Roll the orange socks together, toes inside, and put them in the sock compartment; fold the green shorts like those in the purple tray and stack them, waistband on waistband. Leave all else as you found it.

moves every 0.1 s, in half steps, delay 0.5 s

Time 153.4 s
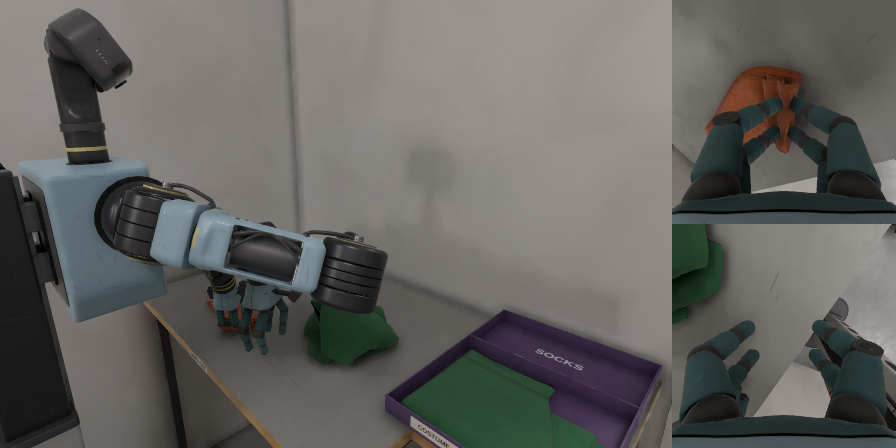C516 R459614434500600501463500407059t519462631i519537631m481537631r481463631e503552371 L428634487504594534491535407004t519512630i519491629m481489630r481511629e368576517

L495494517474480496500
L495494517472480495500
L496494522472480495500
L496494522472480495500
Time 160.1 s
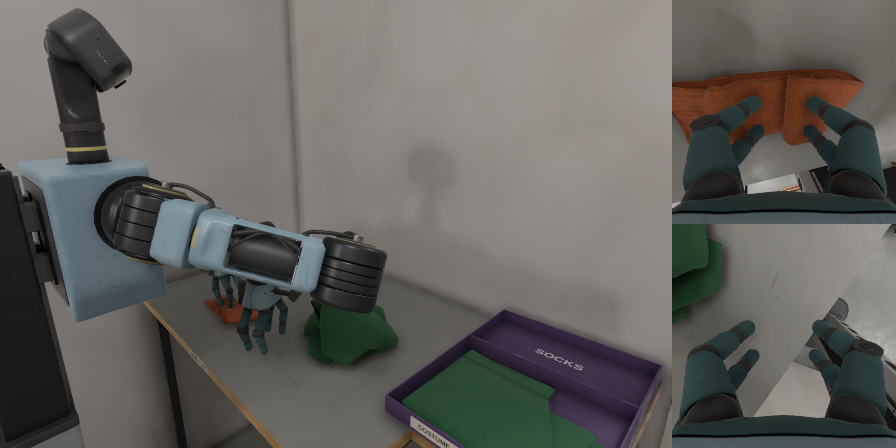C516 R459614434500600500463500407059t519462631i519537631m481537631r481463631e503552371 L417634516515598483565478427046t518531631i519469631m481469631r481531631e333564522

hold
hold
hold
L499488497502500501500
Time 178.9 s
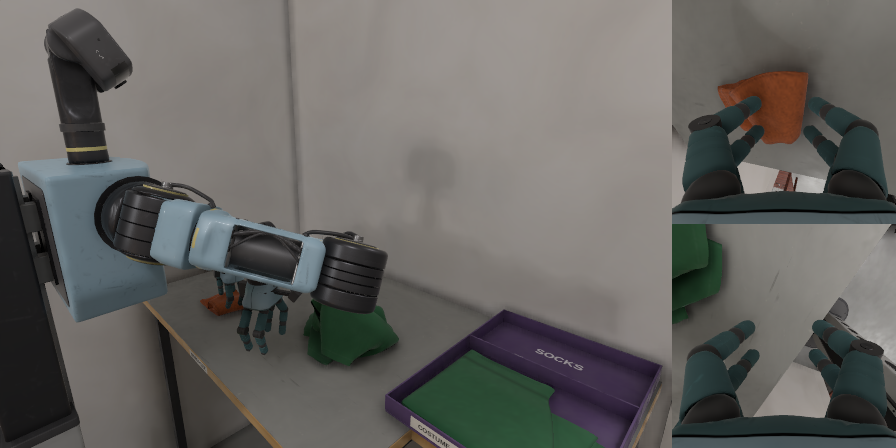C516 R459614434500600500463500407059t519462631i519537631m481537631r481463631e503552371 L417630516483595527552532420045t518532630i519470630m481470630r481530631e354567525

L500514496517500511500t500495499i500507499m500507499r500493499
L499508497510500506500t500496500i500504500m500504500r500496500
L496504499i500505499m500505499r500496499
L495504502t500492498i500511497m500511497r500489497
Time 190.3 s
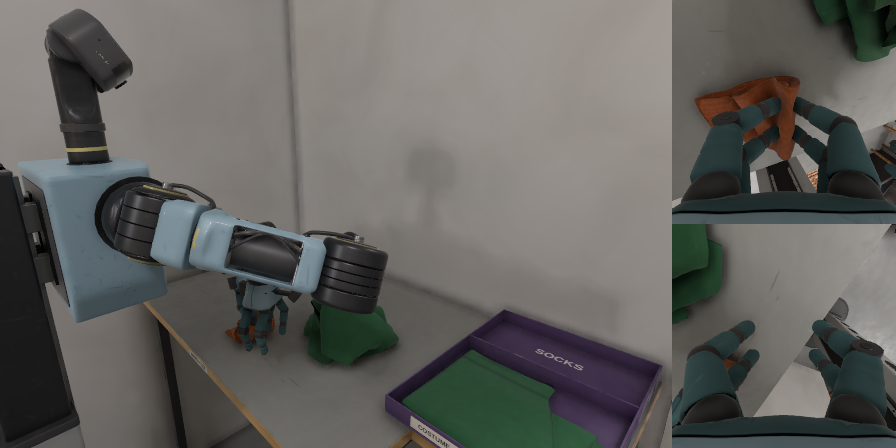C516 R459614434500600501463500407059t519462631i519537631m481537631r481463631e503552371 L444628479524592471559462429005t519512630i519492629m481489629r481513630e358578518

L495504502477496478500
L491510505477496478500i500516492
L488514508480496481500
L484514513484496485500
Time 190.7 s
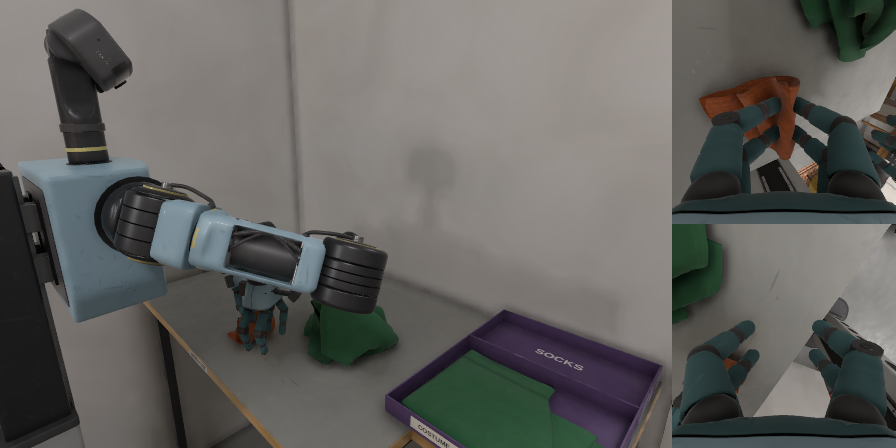C516 R459614434500600501463500407059t519462631i519537631m481537631r481463631e503552371 L444626479533586462556449435004t519512630i519492629m481490629r481513630e352578518

L483514517488496491500
L479514520
L478512522499496497500
L477510521
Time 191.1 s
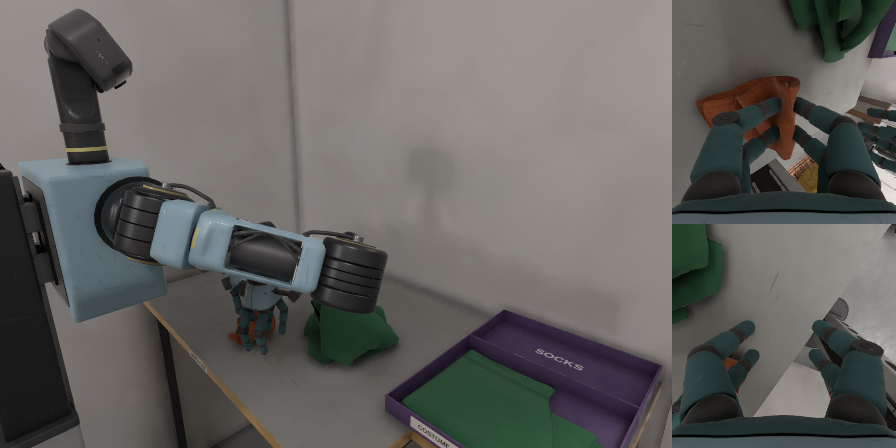C516 R459614434500600501463500407059t519462631i519537631m481537631r481463631e503552371 L444627479544576452551435444004t519512630i519492628m481490629r481513631e345578517

L478508522
L479506520500498500500
L479506520
L480506518
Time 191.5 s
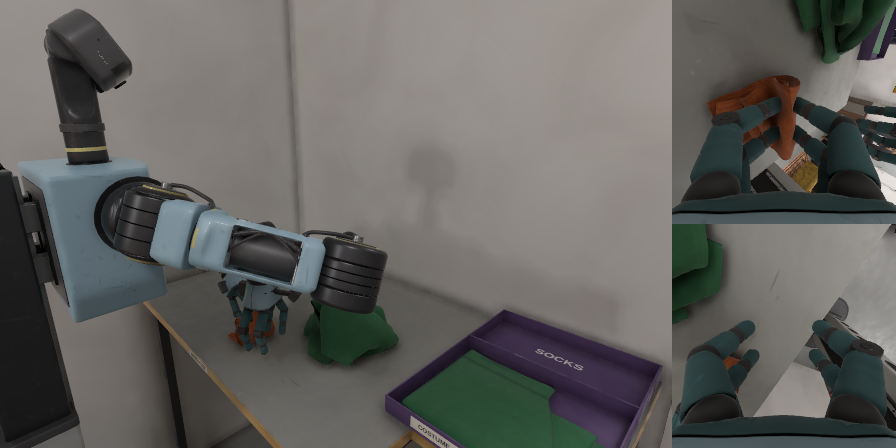C516 R459614434500600500463500407059t519462631i519537631m481537631r481463631e503552371 L441629482549570448548429449004t519513630i519492628m481490629r481513631e339578516

L480506518500498500500
L483504517500498500500
L483506515500496500500
L483506515
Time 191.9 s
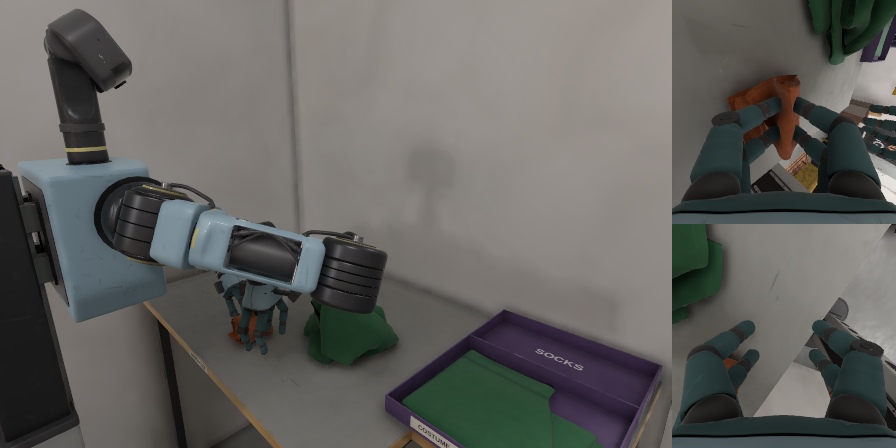C516 R459614434500600500463500407059t519462631i519537631m481537631r481463631e503552371 L438630486550570449549429449004t519512630i519492628m481490629r481513631e336576516

L484508513
L487506512500498500500
L490504509
L494502504
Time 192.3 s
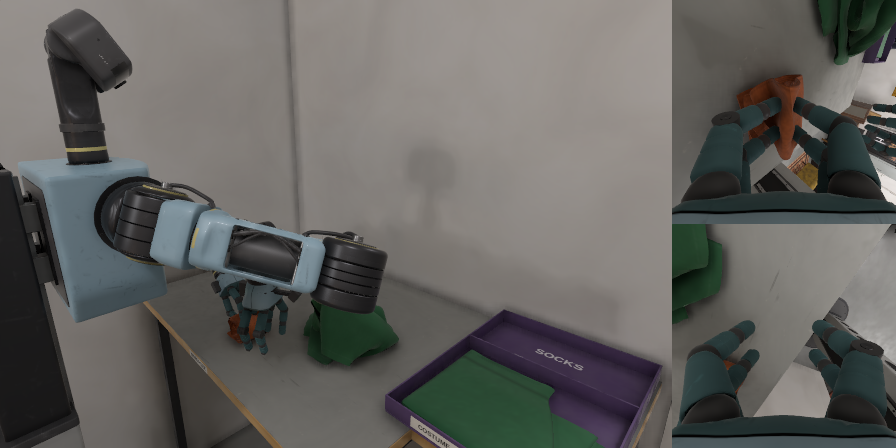C516 R459614434500600500463500407059t519462631i519537631m481537631r481463631e503552371 L435631489550570450549429450004t519512630i519492628m481490629r481513631e333574516

hold
hold
hold
hold
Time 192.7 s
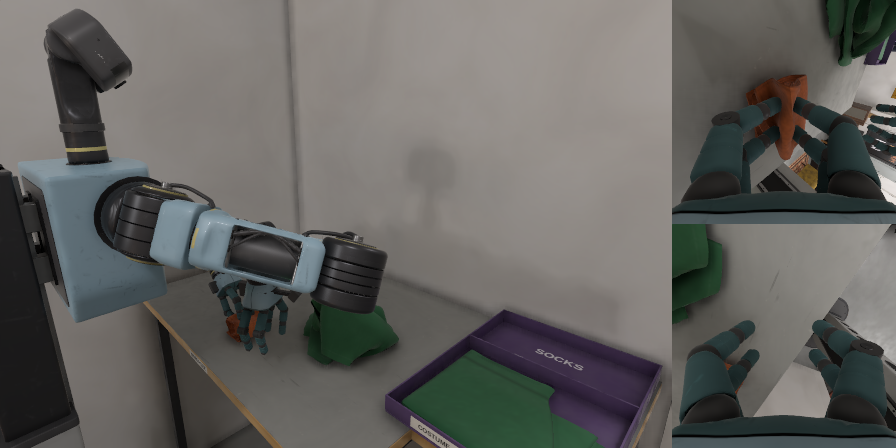C516 R459614434500600500463500407059t519462631i519537631m481537631r481463631e503552371 L432633491551570451550429450004t519512630i519492628m481490629r481513631e331573516

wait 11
L498498499498500499500t500485493i500520489m500522488r500474486
Lt500480490i500527483m500529482r500467480
L497498501496500499500t500483491i500523486m500526485r500471483
L497498501497500497500t500484493i500521488m500523487r500472485
L496500500497500497500t500489495i500515493m500517492r500479490
L496500500t500499499i500501500m500502499r500494497
L496500500t500506501i500490503m500492502r500504500
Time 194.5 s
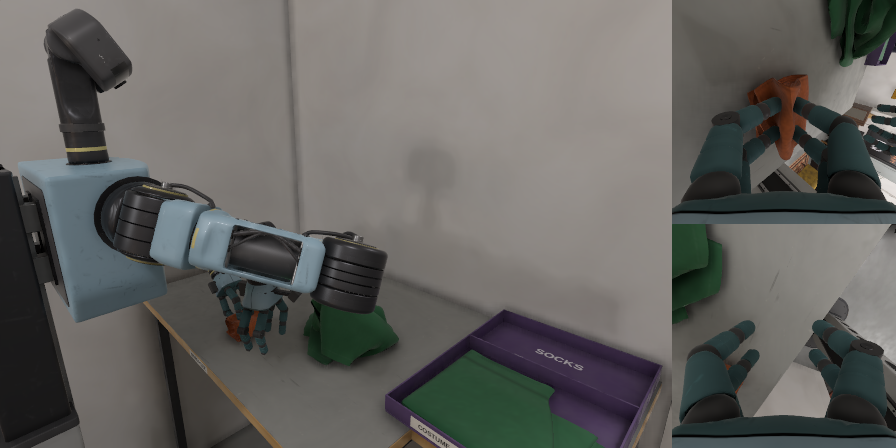C516 R459614434500600500463500407059t519462631i519537631m481537631r481463631e503552371 L432633492551570451550429451004t519512630i519492628m481490629r481513631e330573516

L497498503501500503500t500508502i500486503m500488502r500507501
L497498503506500507500t500509501i500486502m500488501r500508500
L497498503510500508500t500507501i500490501m500490501r500509500
L495498502511500511500t500504500i500495500m500495500r500505500
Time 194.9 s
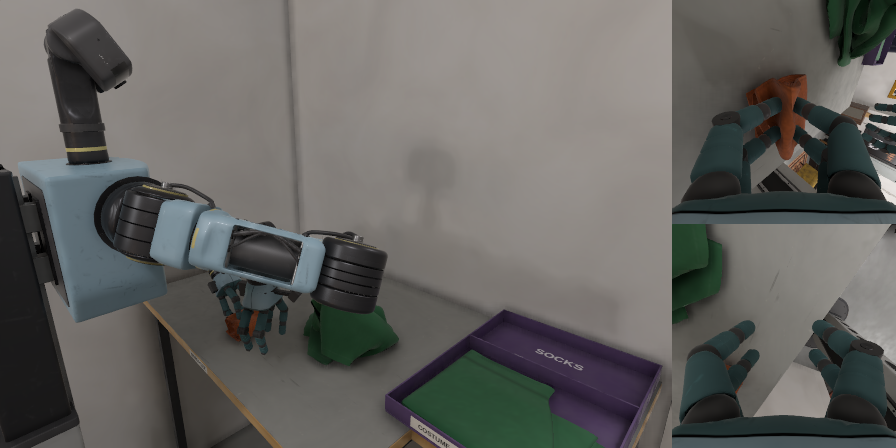C516 R459614434500600500463500407059t519462631i519537631m481537631r481463631e503552371 L432633492552569449549428452004t518513630i519492628m481491629r481514631e330573516

L495498502511500511500t500504500i500495500m500496500r500505500
L495498502513500512500i500497500
L495498502513500512500t500505500i500495500m500495500r500505500e513490512
L495498502514500514500
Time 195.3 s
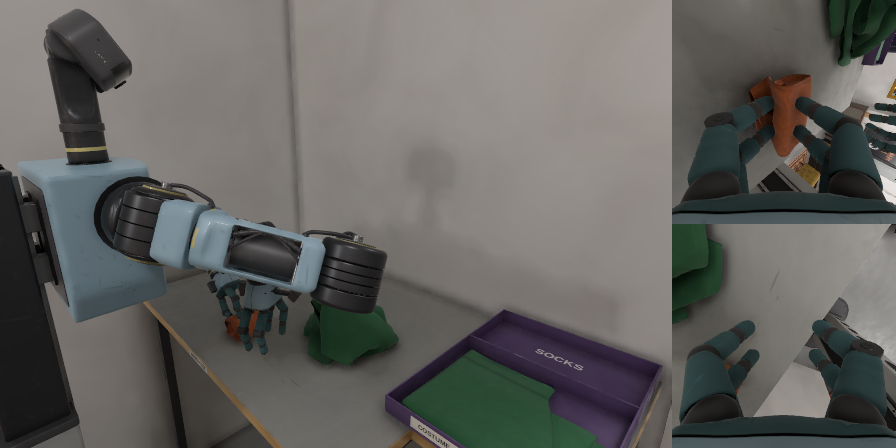C516 R459614434500600500463500407059t519462631i519537631m481537631r481463631e503552371 L431633493551570450550428451024t518520631i519480631m481480631r481520631e330572516

L494496504514500514500t500505500i500495500m500495500r500505500
L494496504514500514500i500496500m500496500
L495496502513500512500
L497496503
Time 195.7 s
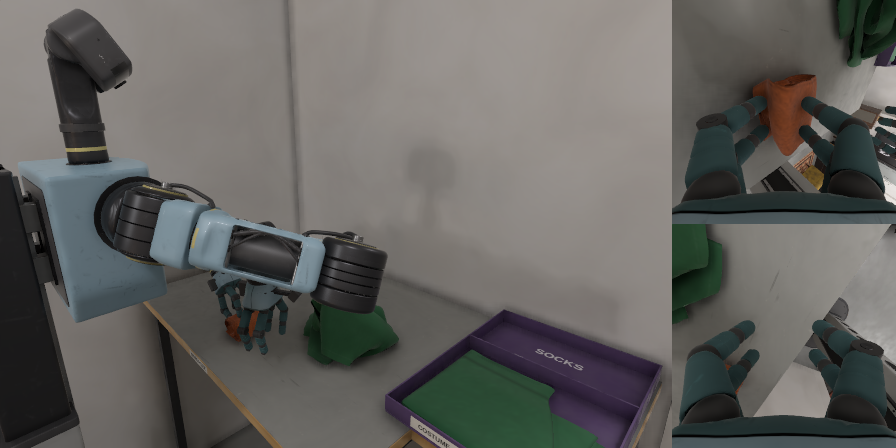C516 R459614434500600500463500407059t519462631i519537631m481537631r481463631e503552371 L430633493547576454554434447036t518526631i519474631m481474631r481526631e331571517

L498498499505500504500
L498498499
hold
hold
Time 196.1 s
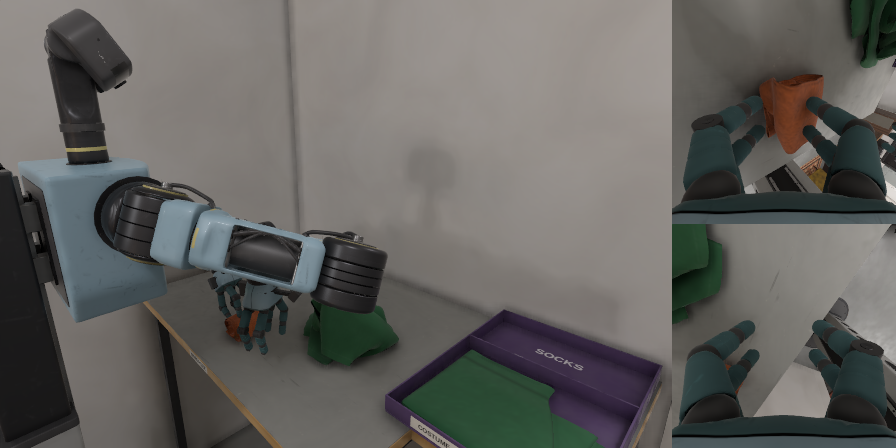C516 R459614434500600500463500407059t519462631i519537631m481537631r481463631e503552371 L429633494541582460559443443045t518531631i519469631m481469631r481531631e333570519

R497496503500494500500t500499500i500502500m500502500r500498500 L495484502494500493500
R495492507500488500500t500498500 L491468507488500487500
R495488513500482500500i500502500 L485458511481502482500
R493488517500480500500t500497500i500503500m500503500r500497500 L484458513481502482500
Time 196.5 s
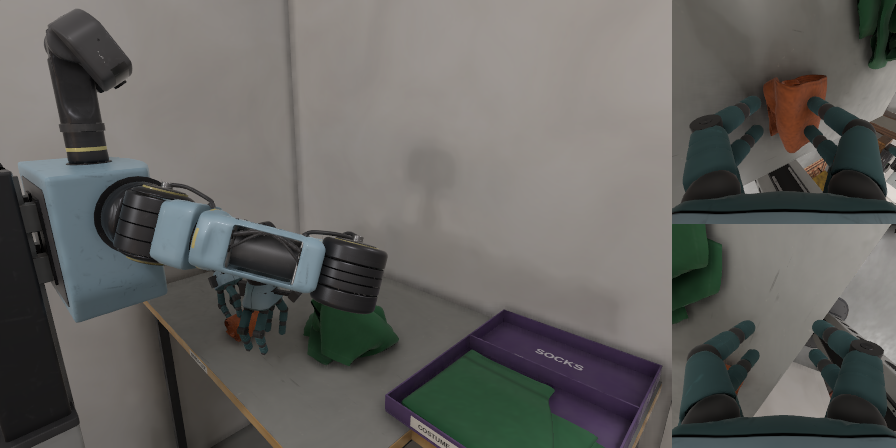C516 R459614434500600500463500407059t519462631i519537631m481537631r481463631e503552371 L429632494538585463561447441047t518532631i519468631m481468631r481532631e333570519

R491492522501476498500 L483460517
R489494528501472498500t500496500i500504500m500504500r500496500 L482464519495500496500t500501500i500499500m500499500r500501500
R486496535500468500500 L478466523503500503500
R482496545500466500500t500496500i500505500m500505500r500495500 L476468527508500507500
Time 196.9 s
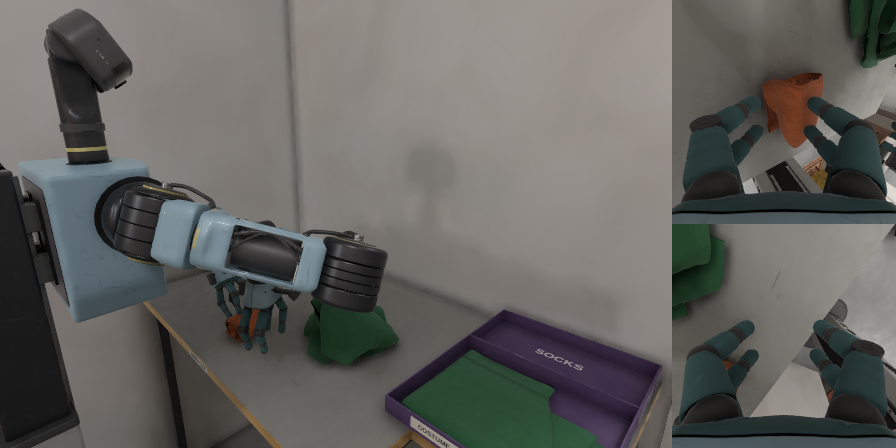C516 R459614435500600500467500406061t519461631i519539631m481539631r481461631e503552372 L428629495541582460559443443048t518532631i519468631m481468631r481532631e332569519

R478496556500462500500 L472470532511500511500t500501500i500499500m500499500r500501500
R474496565500460500500t500496500i500505500m500505500r500495500 L469472535512500513500
R471496572500458500500 L467472541514500514500
R470498576502458501500t500495500i500505500m500505500r500495500 L466474542514500514500t500501500i500499500m500499500r500501500
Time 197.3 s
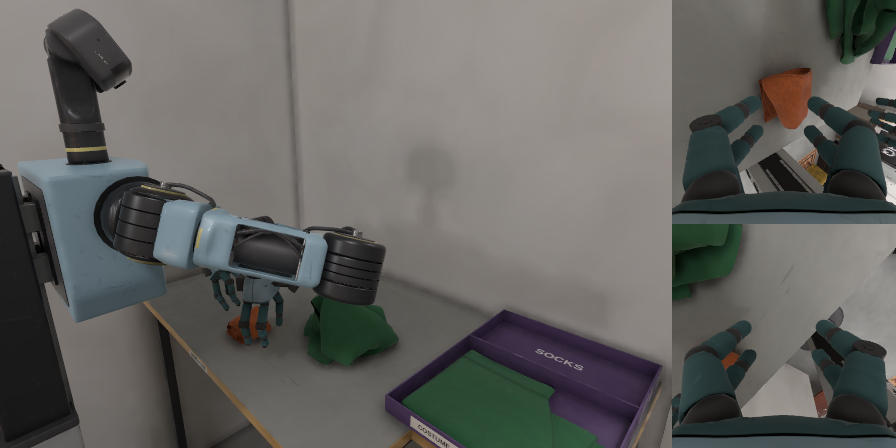C516 R458612439500600500481500402068t519458631i519542631m481542631r481458631e503552377 L426623498546577455554436446048t518532631i519468631m481468631r481532631e326564520

R467498577503456499500 L468476543514500514500
R466498575503456499500t500495500i500505500m500505500r500495500 L468476543514500514500t500501500i500498500m500498500r500502500
R467500573503456499500 L470478542514500514500t500501500
R468504569502458501500t500496500i500505500m500505500r500495500 L473480541514500514500t500501500r500502500
